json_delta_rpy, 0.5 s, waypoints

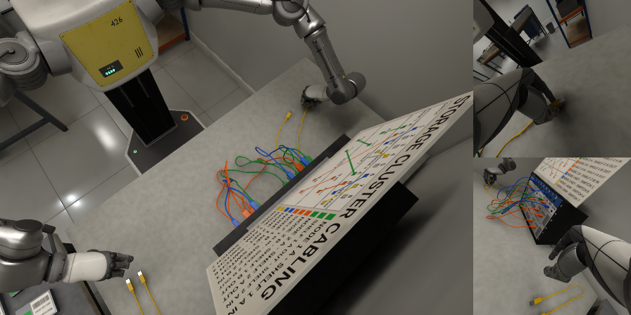R 621 -347 193, 13 21 -97, 66 71 25, 8, tips 16 34 134, 17 68 135, 7 47 80, -11 43 71. L 551 545 21, 0 0 -100, 91 42 0, 0, tips 17 -40 132, 18 -65 133, 7 -47 75, -11 -44 67. Base. Camera 829 -98 941, -29 24 -93, 65 76 -1

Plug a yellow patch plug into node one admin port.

{"right": {"position": {"x": -0.4, "y": -0.1, "z": -0.1}, "rotation": {"roll": 0.1, "pitch": 0.0, "yaw": 0.0}, "grip": 0.08, "thumb": {"thumb_x": -0.2, "thumb_y": 0.0, "thumb_z": 0.0}, "index": {"index_x": 0.3, "index_y": 0.6, "index_z": 0.4}, "middle": {"middle_x": -0.1, "middle_y": 0.8, "middle_z": 0.1}, "ring": {"ring_x": 0.0, "ring_y": 0.1, "ring_z": -0.6}}, "left": {"position": {"x": 0.2, "y": -0.8, "z": 93.1}, "rotation": {"roll": 0.0, "pitch": -0.1, "yaw": 0.0}, "grip": 0.04, "thumb": {"thumb_x": -1.3, "thumb_y": 2.4, "thumb_z": 1.7}, "index": {"index_x": -1.5, "index_y": -2.4, "index_z": 1.7}, "middle": {"middle_x": 0.1, "middle_y": -1.1, "middle_z": -4.8}, "ring": {"ring_x": 0.0, "ring_y": -1.2, "ring_z": -4.2}}}
